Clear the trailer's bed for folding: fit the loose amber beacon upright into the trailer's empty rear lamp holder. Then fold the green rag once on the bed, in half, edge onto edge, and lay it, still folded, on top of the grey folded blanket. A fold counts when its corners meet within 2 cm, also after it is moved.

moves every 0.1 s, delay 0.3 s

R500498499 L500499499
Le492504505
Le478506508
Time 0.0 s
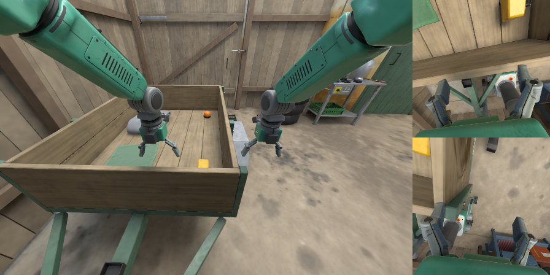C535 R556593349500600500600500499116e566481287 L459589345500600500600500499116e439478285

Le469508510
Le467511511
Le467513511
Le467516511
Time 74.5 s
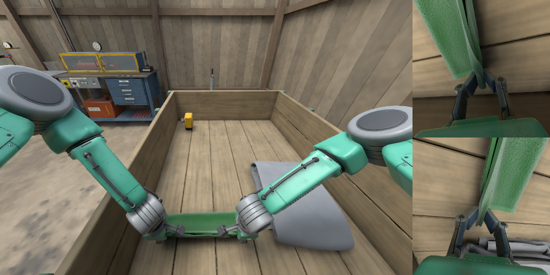C535 R534646303501599515499485599008e599540308 L463646302500599513501513401007e418522309

R498464518501502500500 L497465522501502500500
R497461518502503499500e504476494 L497461525502503500500e494468482
R495459517502504499500e502478494 L496459528502505499500e486473482
R494459517503506499500e500478494 L494459531503506499500e480479483
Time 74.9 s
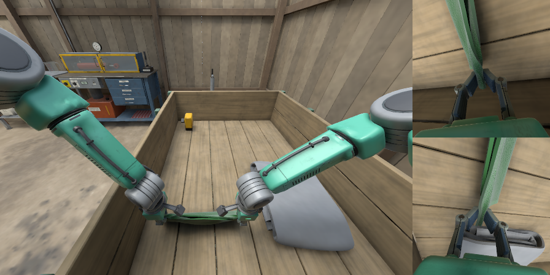C535 R534633311501599515501485599008e602530306 L463633311500599514500514401007e419506304

R493461519503506499500 L494461534503506499500e476487486
R492465520503507499500 L494465537503507499500e475496490
R492467522504508499500 L494468539503508499500e476502494
R491472524504508499500 L493472542504508500500e479508499
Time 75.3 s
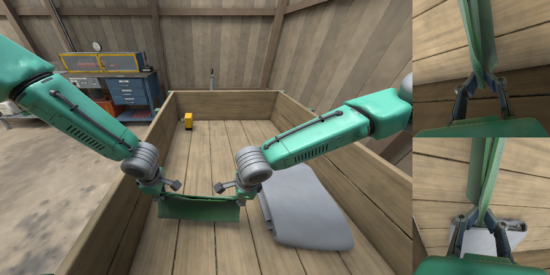C535 R532615319502598518507482598008e603519303 L461616324502599517494517402007e414493296

R490477524504508499500 L493476543505508500500e482512502
R491482523503507499500 L494483540504507499500
R492486519503506499500 L495487535504507499500
R494490514503505499500 L497490526503505499500
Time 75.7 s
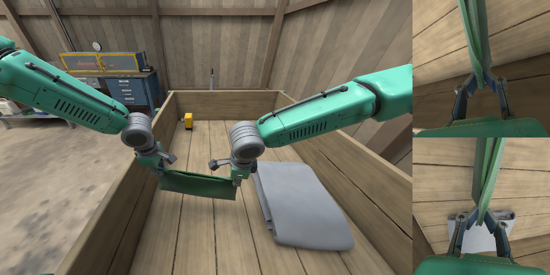C535 R529602329506597522517477596008e600512302 L459602341506598521484522404007e403492293

R496493509502504500500 L498493517502503500500
R499496504501502500500 L500496508502502500500
hold
R501499499501500500500
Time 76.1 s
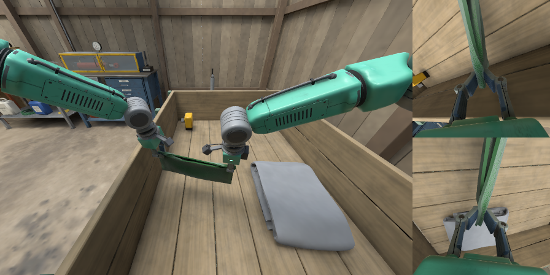C535 R525596337509596525525473593008e595509303 L456596356509597525475526407007e399497294

hold
hold
hold
hold
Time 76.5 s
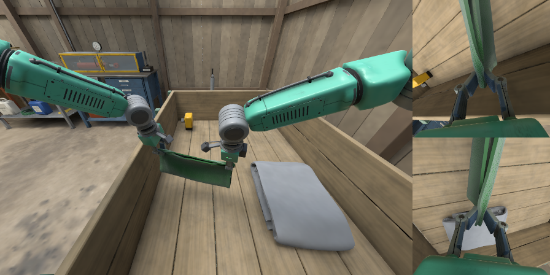C535 R525596339510596526526472592008e594509303 L456596358510596526474527408007e399498294

R502499498 L502498498
hold
L501498499
hold
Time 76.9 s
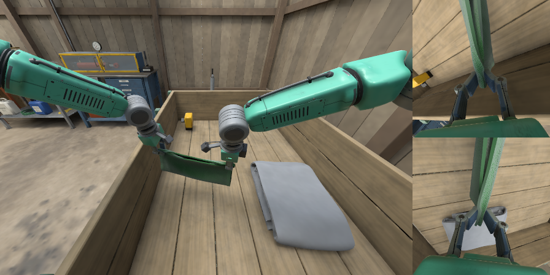C535 R525596339510596526526472592008e594509303 L456596358510596526474528408007e399498294

hold
hold
hold
hold
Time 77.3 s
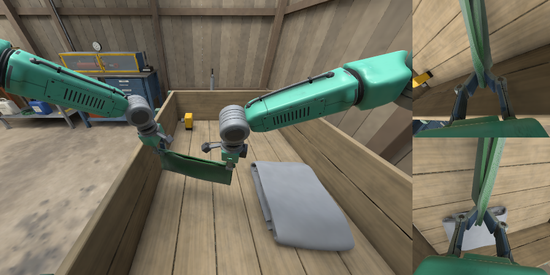C535 R525596338510596526526472592008e594508303 L457596358510596526474528408007e399498294

hold
hold
hold
hold
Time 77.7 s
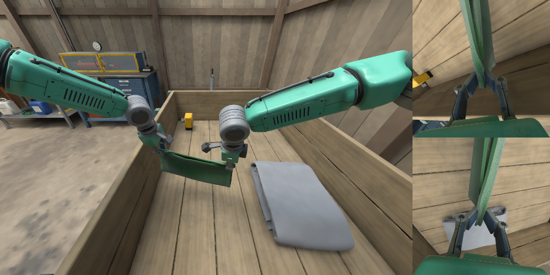C535 R525596338510596526526472592008e594508303 L457596358510596526474528408007e399498294

hold
hold
hold
B500500496
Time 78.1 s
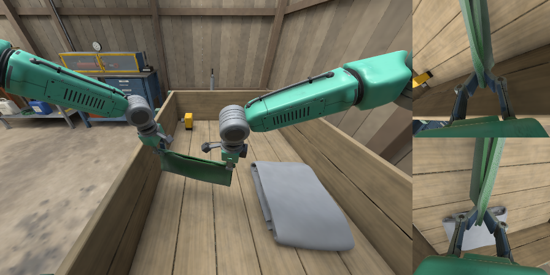C535 R525596338510596526526472592008e594509303 L457596358510596526474528408007e399498294

B500499488
B501498477
B501498467
B501497458
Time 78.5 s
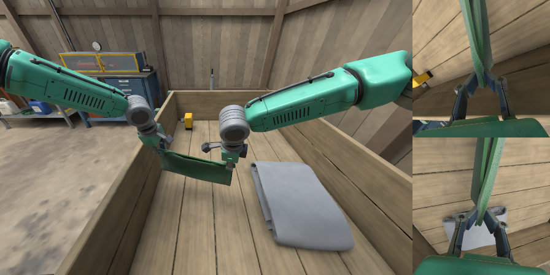C535 R525596338510596526526472592008e594509303 L457596358510596526474528408007e400498294

B501496449
R501498499 B501496441
B501496434
B501496429
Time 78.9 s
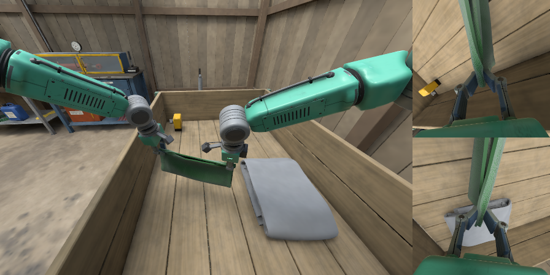C535 R525596338510596526526472592008e595508302 L457596358510596526474528408007e400498294

B501495424
B501495421
B502494419
B502494419
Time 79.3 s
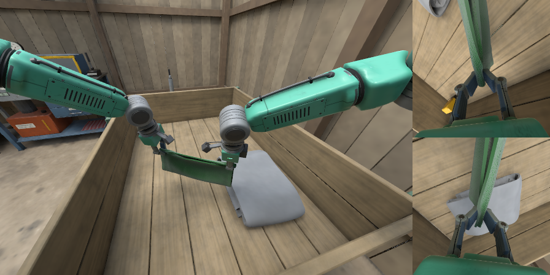C535 R525596338510596526526472592008e595508302 L457596358510596526474527408007e400498294

B502495420
B501495422
B501495425
B501495431
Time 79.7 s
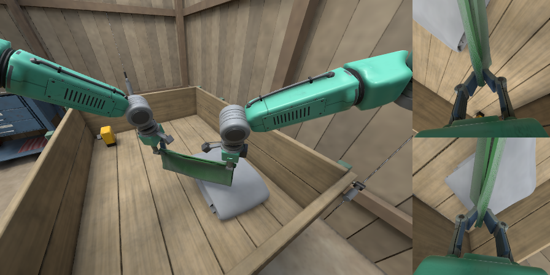C535 R525596338510596526526472592008e595508302 L457596358510596526474527407007e400498294

R501498499500501500500 B501496437
L500498499 B501497445
B501497453
B501498462
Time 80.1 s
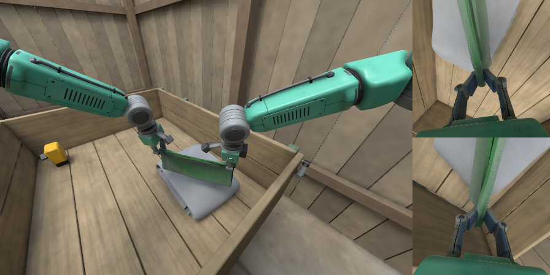C535 R525596338510596526526472592008e594508302 L456596358510596526474527407007e399498294

B500498471
B500499481
hold
hold
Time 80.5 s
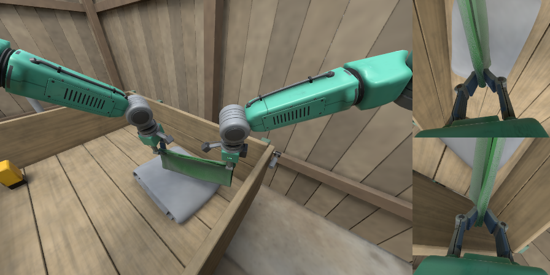C535 R525596338510596526527472592007e594508302 L456596358509596526474527407007e399498294

hold
B500500500
R499498500 L499498501
R495498504501502500500 L496498508501502500500
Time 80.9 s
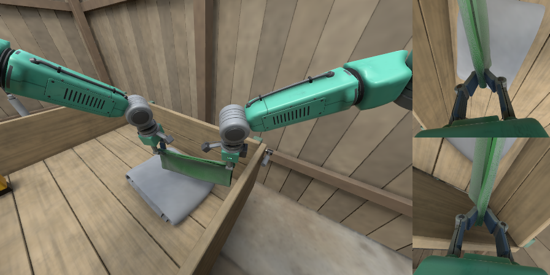C535 R525596338510596526527472592007e594508302 L456596358510596526474527408007e399498294

R489499509502503500500 L492498516502503500500
R484499513502504499500 L488499522502504499500
R481498516502505499500 L485499528502505499500
R477498519503507500500e472509507 L482498534503506499500
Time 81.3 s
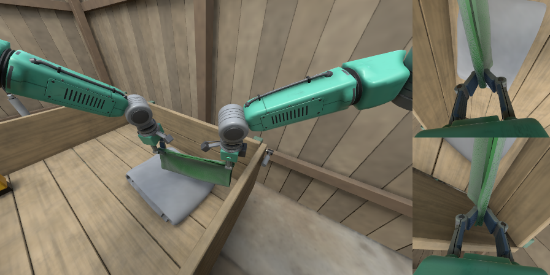C535 R524595339510596526528472592007e593508303 L456595360510596526473528408007e399498295

R475498522504507500500e469512507 L482498537503507499500
R474498522504507499500e465513506 L481498538504507499500
R473498522504507499500 L481498537504507499500
R473498522504507499500 L481497538504508500500
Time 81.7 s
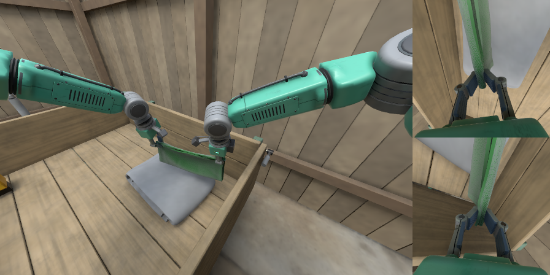C535 R516595346513595528534469589007e582510305 L450596372513595528467531411007e396505297

R474498522504507499500 L482498538504507500500
R475499521504507500500 L483498536504507499500
R477501519504506500500 L484500531504506499500
R481506514503505500500 L486505524503505500500
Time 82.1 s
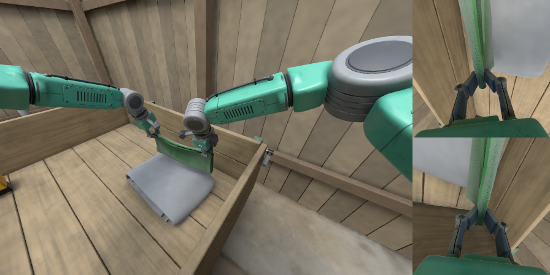C535 R504595357518593531542464583007e567515307 L441596389518594531458535417007e395516300

R485511507502503500500e476522499 L490511515503504500500
R491516501e485520500 L493517505
R494520495501501500500e490518500 L494519497
R495521491e493517500 L495519491500500501500
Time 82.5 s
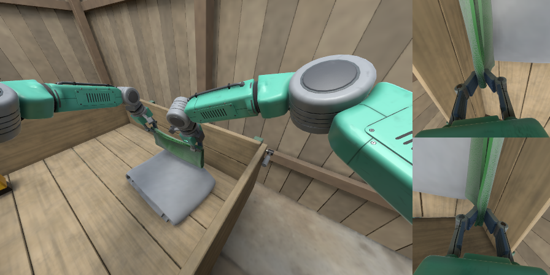C535 R494597365522592533549460577007e553521306 L434597403522592533451539422007e399527305

R494519488500500501500e494514500 L494518488
R493519486498500502500 L493518485499500501500
R492517484498500502500 L491517483498500502500
R491517483498500502500 L490516483497500502500e492509498
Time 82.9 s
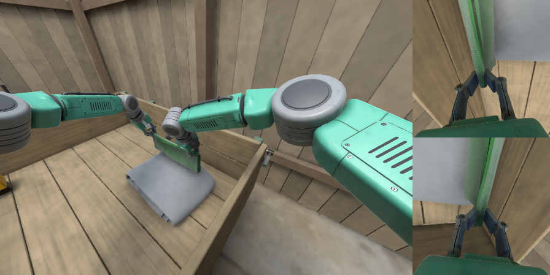C535 R490606364523591533551459576007e548528306 L431606403522592533450540423007e398532305

R490516482497500502500 L490516482497500502500e491510498
R490516482497500502500 L490516482497501502500
R490516482497500502500 L490516482497501502500
R490516482497500502500 L489515482497500502500
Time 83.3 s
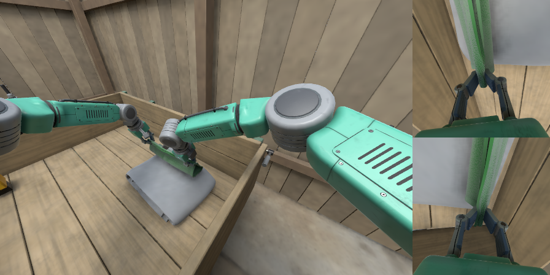C535 R486614358521593531551463577007e546531306 L427614397520593531449537422007e393533303

R490516482497500503500 L490515482496500503500
R490515483496500503500 L490514483496500503500
R492513485495500503500e496516499 L491513484495500503500
R493511487495500504500e499518501 L493511486495500503500
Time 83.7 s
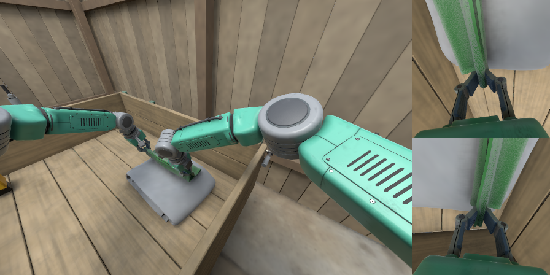C535 R482622351518595527552468579007e544535305 L422622390518595527448532421007e389535301

R495509488495500504500 L495508488495500504500
R496507490495500504500 L496506490495500504500
R496505492495500503500 L496504492495500504500
R497504493496500503500 L496504493495500503500
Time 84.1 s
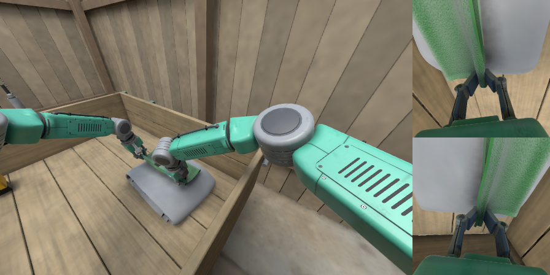C535 R478628344514597520553476581007e543541305 L418628384514597520447525419007e387536301

R498503494497500503500 L498502494496500503500
L499500496
R501499499499500500500
R501498499
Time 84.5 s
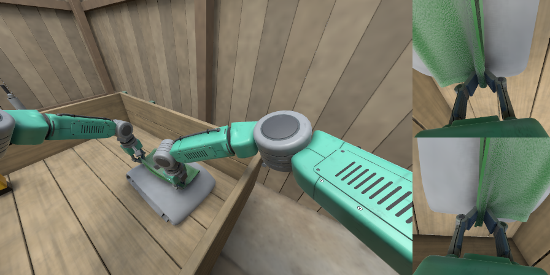C535 R475631341509599513554484582006e544544305 L416632380509599513446516418007e389536302

hold
R501499499500500500511 L501498499500500500511
hold
hold
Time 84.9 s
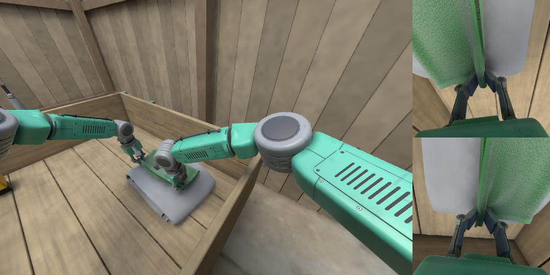C535 R475632341508599511554486583006e544544305 L416632380508599512445514417007e390536302

hold
hold
R501498499
R501498499500500500540 L501498498500500500540
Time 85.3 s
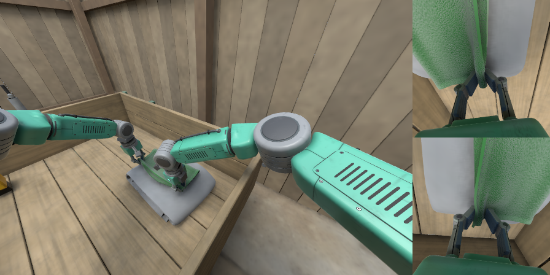C535 R475632341508599511554486583018e544545305 L416632380508599512445514417015e390537302

R499496497500500500540 L499496496500500500540
R498494494501500500540 L497494494500500500540
R497493493501500500519 L497492494501500500519
R497492494 L498491494
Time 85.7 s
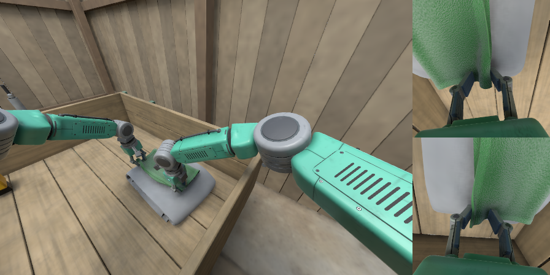C535 R475632341508599511554486583043e544545305 L416632379508599511445514417043e390537302

R498488494 L498488494500500500500
R498483494 L498483494
R498475495 L497474494
R498469494e502487500 L497468494e491489493
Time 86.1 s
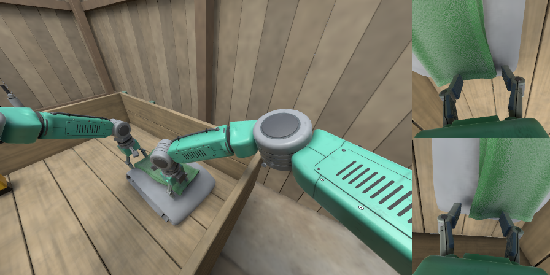C535 R473629338508599512554485583075e543543305 L414630377508599512445514417075e387534300

R498465493 L497465493
R496465491 L496465491
R493462488 L494462488
R491460484e496481495 L490459484
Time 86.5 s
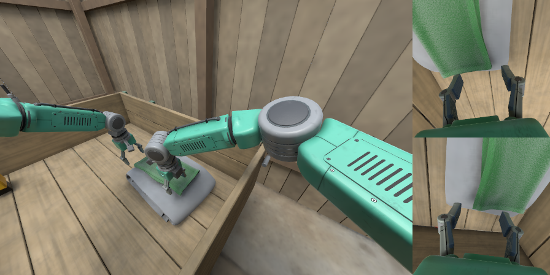C535 R472619336508599512554485583075e544536305 L413619375508599512446514417075e383528297

R489458480e494481494 L488457480
R488457479e492482493 L488457479
R488461481 L489461480
R490468483 L491467483
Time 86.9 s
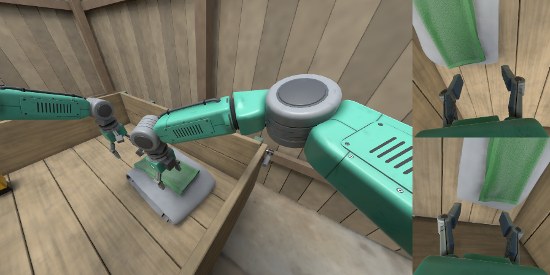C535 R469602331508599512554485583075e544526304 L409603370508599512446514417075e377518291

R494476487 L493475488
R496482491 L496482491
R499490496 L498490495
L500495498
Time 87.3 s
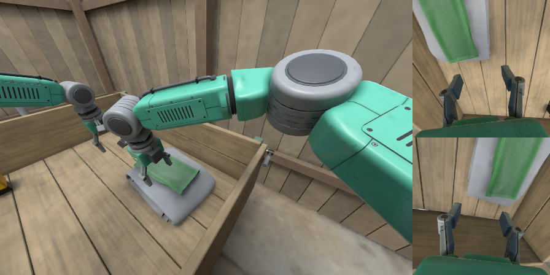C535 R464587324508599512554485583075e542518301 L404588363508599512446515417075e370510281

R501499499
hold
R501499498
R501506491499503501500
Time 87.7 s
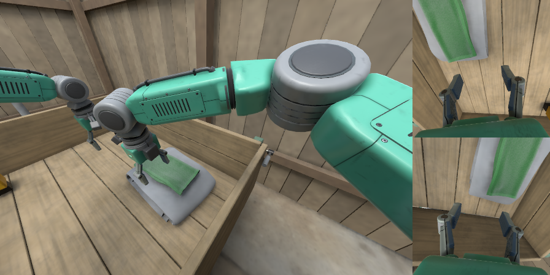C535 R463584322508599512554485583075e541515300 L403584361508599512446514417075e369508278

R501515483498506502500
R500524475497508503500e500513504
R500530469497510503500e500517505
R500535464497512504500e498517504
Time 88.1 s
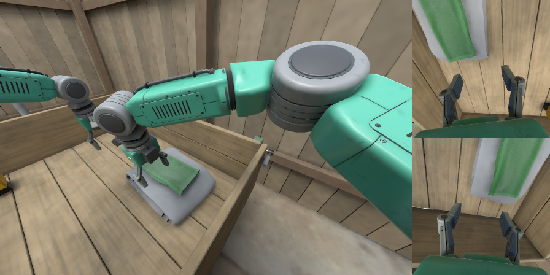C535 R463587320508599511557487581075e541515300 L403584361508599512446514417075e369508278

R500537462496513504500e497517503
R501539464496512504500e496520503
R501539468497510503500e494521502
R502537475497507502500e493521501
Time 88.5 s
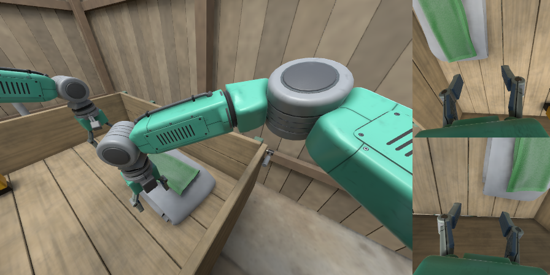C535 R462601306504600505570493572075e542520302 L403585361508599512446514417075e369508278

R502534481498505502500e493518500
R503533486499503502500e493520500
R504533490500502501500e497529502
R504533493e501535503
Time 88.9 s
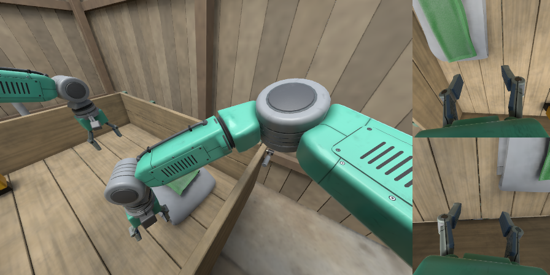C535 R462618295501600500579499562075e540528303 L403585361508599512446514417075e369508278

R505534495e502539502 Le501501502
R505534495e503539501 Le499505502
R504532495e500533498
R503525496e502527498
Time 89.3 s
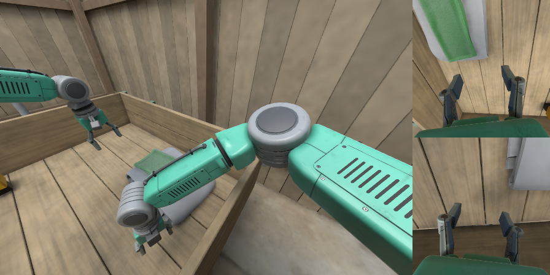C535 R464633291500600500580500560075e539539304 L403585361508599512446514417075e369508278

R503518497e503526498
R503509498e504518499
hold
hold
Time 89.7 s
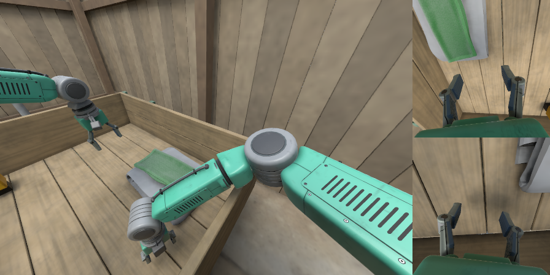C535 R465646289500600500580500560075e540553303 L403585361508599512445514417075e369509278

hold
R500499499
R500498499
R500489500
R499478501
R498467502
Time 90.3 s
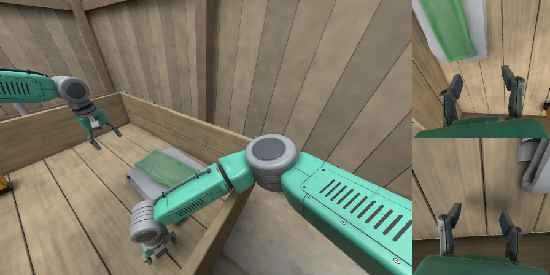C535 R465647289500600500580500560075e541557303 L403585361508599512446514417075e369509278

R497460503e502481503
R495454504e501480502
R494451506e500478501 Le501501502
R493450508e499476500 Le501502502
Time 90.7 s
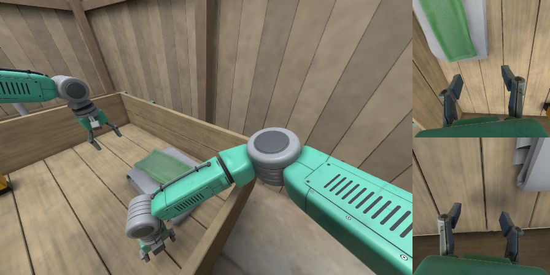C535 R464639289500600500580500560075e541551304 L403585361508599512446514417075e369509278

R492450508e499478499
R491451510e495478497
R491454511e493480496
R492460510e494484496
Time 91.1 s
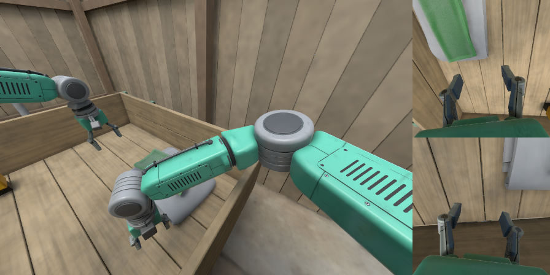C535 R462620292499600500580500560075e543541305 L403585361508599512446514417075e369509278

R493466508e494487496
R495475506
R497482504
R498490501500500500500
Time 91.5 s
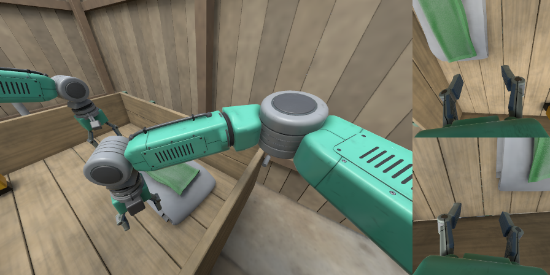C535 R458600297500600500580500560075e542532304 L403584361508599512446514417075e369509278

hold
hold
hold
hold
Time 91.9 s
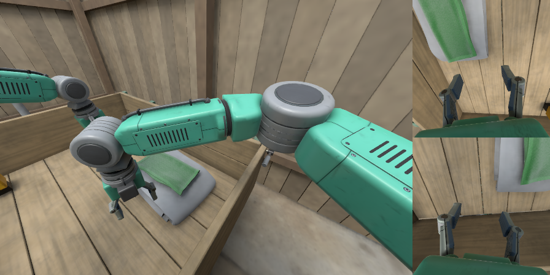C535 R456593299500600500580500560075e540528303 L403585361508599512446514417075e369509278

hold
hold
hold
hold
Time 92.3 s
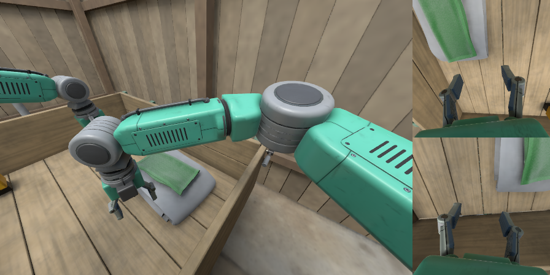C535 R455593299500600500580500560075e540528303 L403585361508599512446514417075e369509278

hold
hold
hold
hold
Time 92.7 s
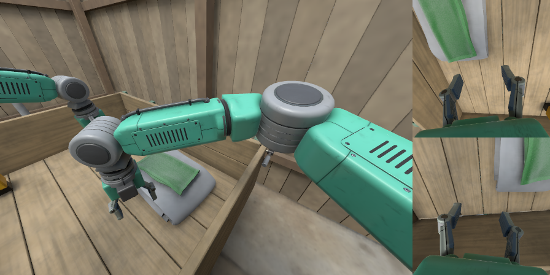C535 R455593299500600500580500560075e540528303 L403585361508599512446514417075e369509278

done
